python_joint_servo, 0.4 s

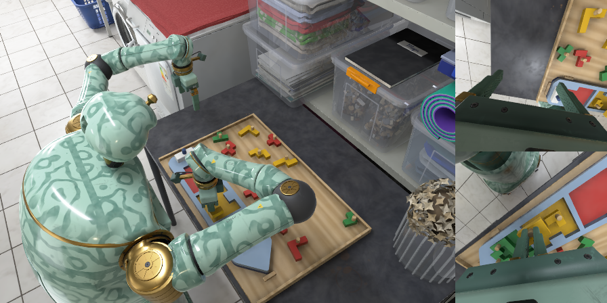R joints 119 13 -103 127 -114 90 -71, 352 -14 88, 0 0 -100, 38 92 0, 10. L joints 107 72 -77 109 139 -127 82, 494 383 170, 0 0 -100, -1 -100 0, 110. Torso joints 160. Base. Camera 131 -606 1014, 30 60 -74, 85 -52 -7
right.servo_j([2.078, 0.218, -1.792, 2.220, -1.982, 1.567, -1.239])
right.gripper.move(0.010)
left.servo_j([1.870, 1.262, -1.345, 1.903, 2.428, -2.215, 1.429])
left.gripper.move(0.110)
torso.move(0.160)
base.move(0.000, 0.000, 0.000)

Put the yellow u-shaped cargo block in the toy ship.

right.servo_j([2.031, 0.206, -1.845, 2.205, -2.041, 1.529, -1.216])
right.gripper.move(0.000)
